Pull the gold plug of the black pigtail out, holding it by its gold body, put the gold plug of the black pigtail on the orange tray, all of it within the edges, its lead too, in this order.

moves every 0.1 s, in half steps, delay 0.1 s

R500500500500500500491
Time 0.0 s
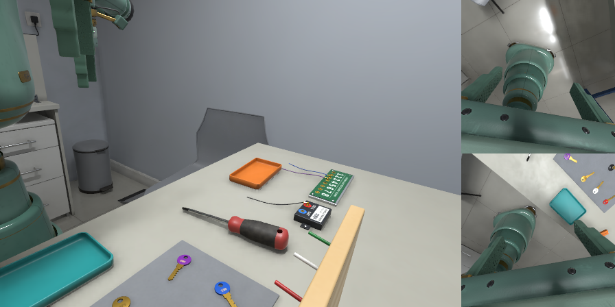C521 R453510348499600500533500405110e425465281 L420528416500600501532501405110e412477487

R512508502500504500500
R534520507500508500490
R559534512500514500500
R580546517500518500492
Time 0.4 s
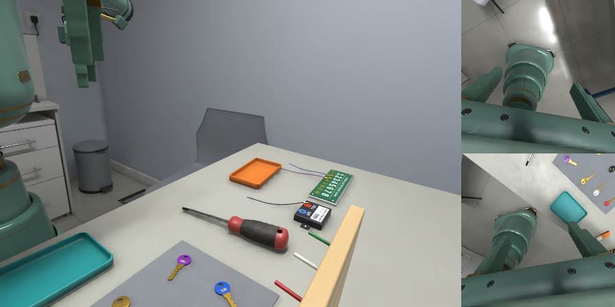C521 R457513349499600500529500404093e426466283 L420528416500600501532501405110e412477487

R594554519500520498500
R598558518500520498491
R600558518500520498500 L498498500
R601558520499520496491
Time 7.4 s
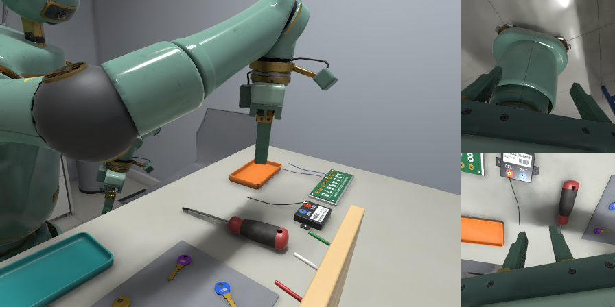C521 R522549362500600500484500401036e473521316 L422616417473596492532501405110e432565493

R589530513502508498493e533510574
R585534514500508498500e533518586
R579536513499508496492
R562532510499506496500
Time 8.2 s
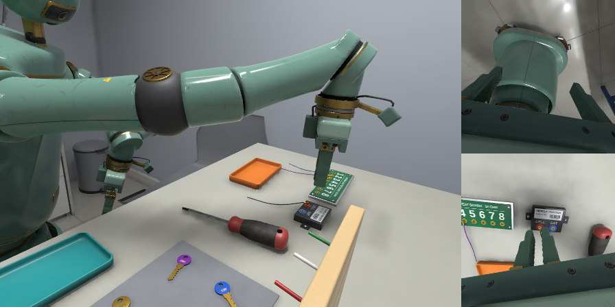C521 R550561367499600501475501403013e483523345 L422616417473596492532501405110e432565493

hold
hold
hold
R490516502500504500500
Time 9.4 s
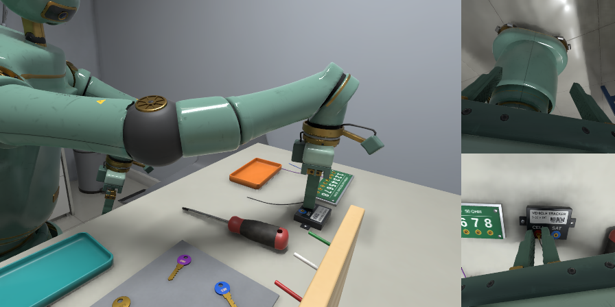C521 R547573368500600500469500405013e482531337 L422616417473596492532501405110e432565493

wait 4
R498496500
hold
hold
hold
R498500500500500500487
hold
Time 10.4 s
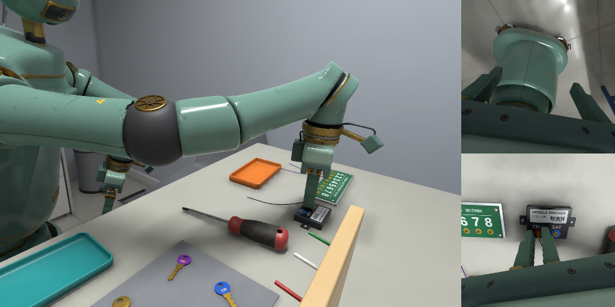C521 R546573368500600500469500405013e482531337 L422616417473596492532501405110e432565493

hold
hold
R500496500
R500492500
R500482500
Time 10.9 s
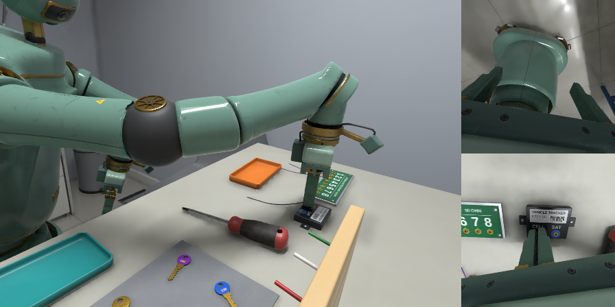C521 R546573368500600500469500405003e482531337 L422616416473596492532501405110e432565493

R498472500
R498466500
R498468500
R500474500
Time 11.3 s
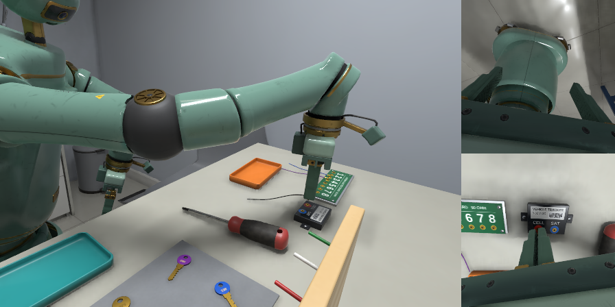C521 R546569368500600500469500405003e482529337 L422616417473596492532501405110e432565493

hold
hold
hold
R495482507500490500500
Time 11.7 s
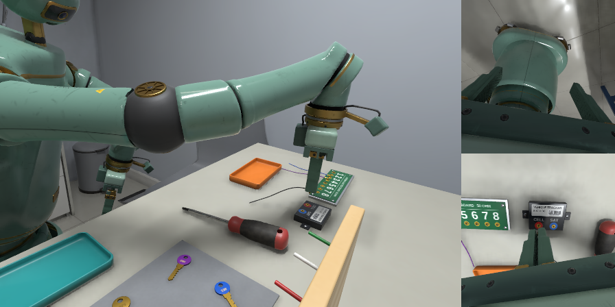C521 R546566368500600500469500405003e482527338 L422616417473596492532501405110e432565493

R492464515500480500500
R488456526500470500500
R487460533500464500500
R486466539500462500500
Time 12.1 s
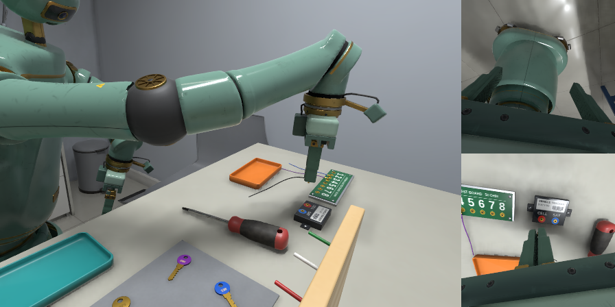C521 R545560371500600500482500402003e482525340 L422616417473596492532501405110e432565493

R483472543500462500500
R482478550500462500500
R482484550500464500500
R482490550500462500500
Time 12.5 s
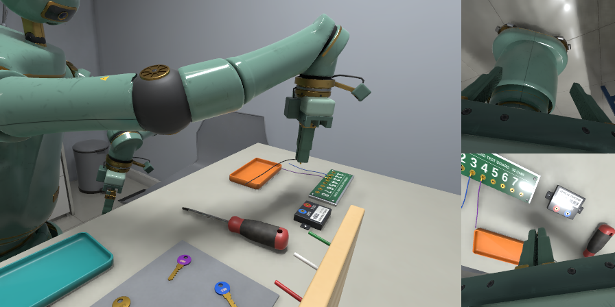C521 R542554379500600501509501400003e482522344 L422616417473596492532501405110e432565493

R482494550500462500500
R482496550500462500500
R482498552500462500500
R482498552500464500500
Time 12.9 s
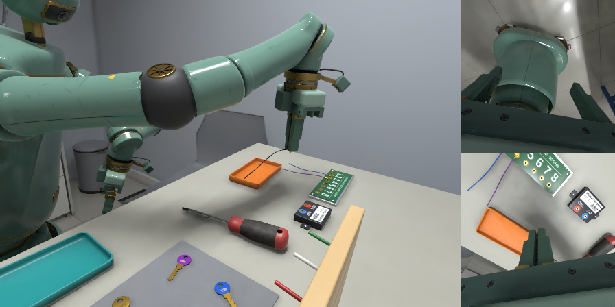C521 R539553390500600500537500407003e483522349 L422616417473596492532501405110e432565493

R480498552500464500500
R480498552500462500500
R482500550500462500500
R482500550500462500500
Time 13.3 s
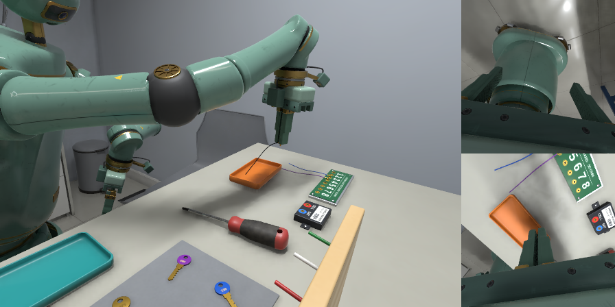C521 R535553401500600501560501420003e483522356 L422616417473596492532501405110e432565493

R482498550500462498500
R482498552500462498500
R482498550500464500500
R482498548500468500500
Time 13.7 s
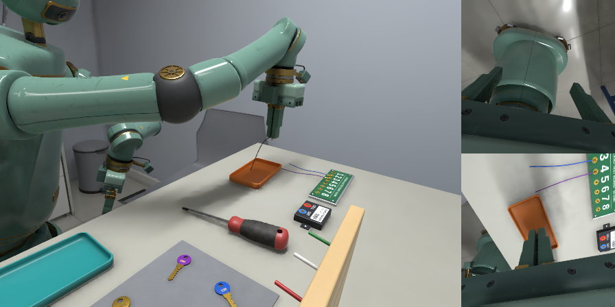C521 R531553411500600500580500440003e482523363 L422616417473596492532501405110e432565493

R485498541500476500500
R490498526500486500500
hold
hold
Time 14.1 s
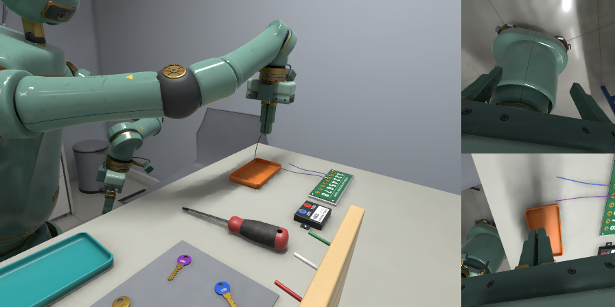C521 R528553420499600500590501455003e481523371 L422616417473596492532501405110e432565493

hold
hold
R498520500
R498542498
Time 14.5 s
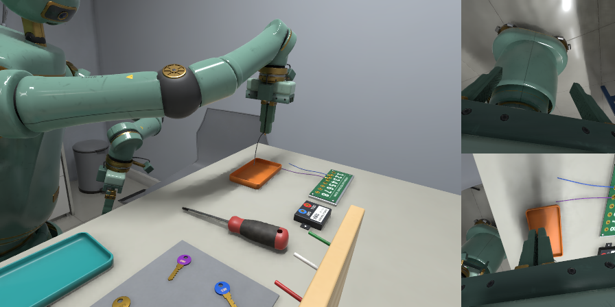C521 R528553420500600500590501456003e481523371 L422616417473596492532501405110e432565493

R498560498
R498566498500502500500
R498568500
R500562500
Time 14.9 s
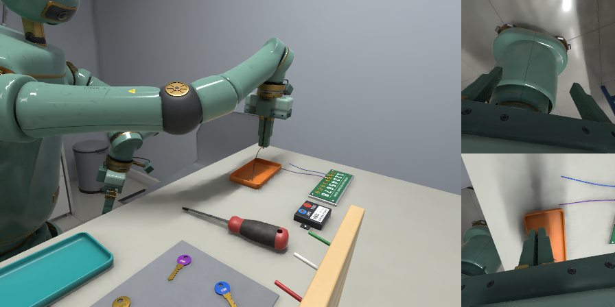C521 R528564420499600500589501455003e482531368 L422616417473596492532501405110e432565493

R500542500
R498526498
R498512498
hold
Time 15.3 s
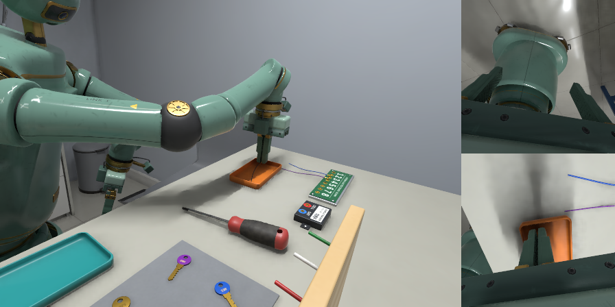C521 R528574420499600500589501455003e482538367 L422616417473596492532501405110e432565493

hold
R500498500500500498510
hold
hold
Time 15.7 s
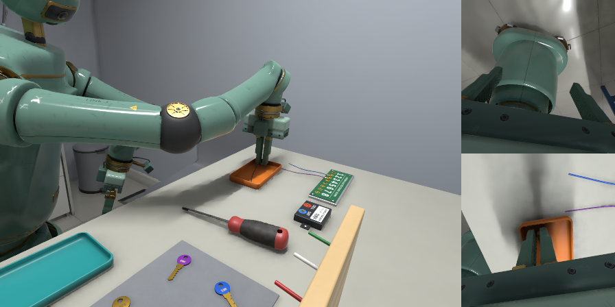C521 R528575420500600500589500455013e482538366 L422616417473596492532501405110e432565493

hold
R498490500
R498472500
R498448500500500500517
R498426500
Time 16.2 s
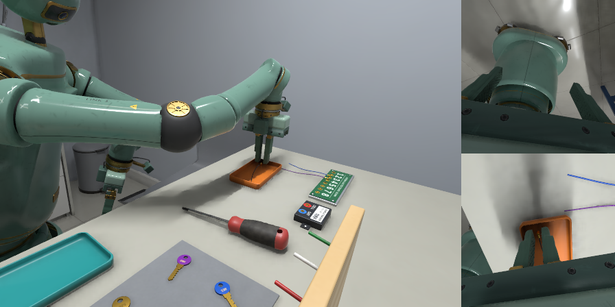C521 R528572420500600500589500455013e482537366 L422616417473596492532501405110e432565493

R498414498500500500522
R498412498
R498422500500500500521
R498436500
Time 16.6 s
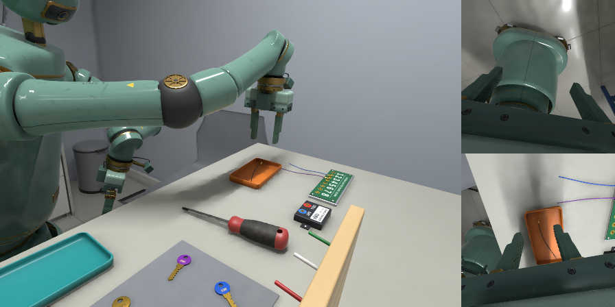C521 R528556420500600500589500455049e482525369 L422616417473596492532501405110e432565493

R498460500e493460507
R498482500
hold
hold
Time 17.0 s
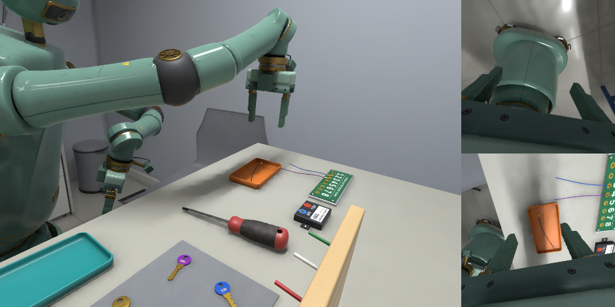C521 R528547420500600500589500455070e480517371 L422616417473596492532501405110e432565493

hold
hold
hold
hold
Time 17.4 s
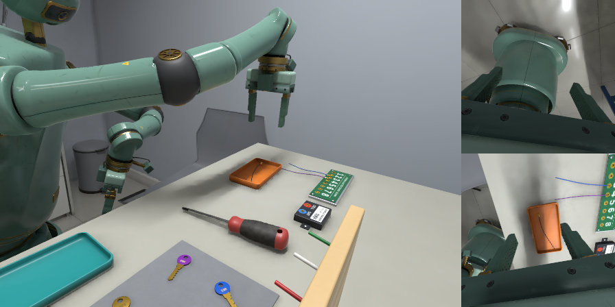C521 R528547420500600500589500455070e480517370 L422616417473596492532501405110e432565493

hold
hold
hold
hold
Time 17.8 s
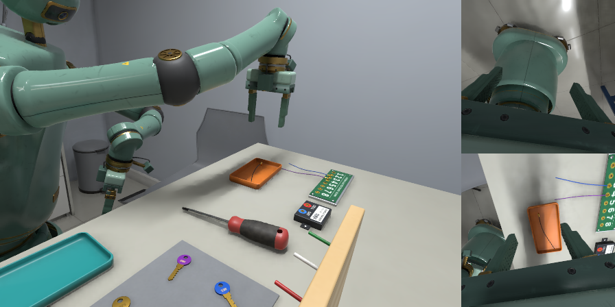C521 R528547420500600500589500455070e480517370 L422616417473596492532501405110e432565493

done
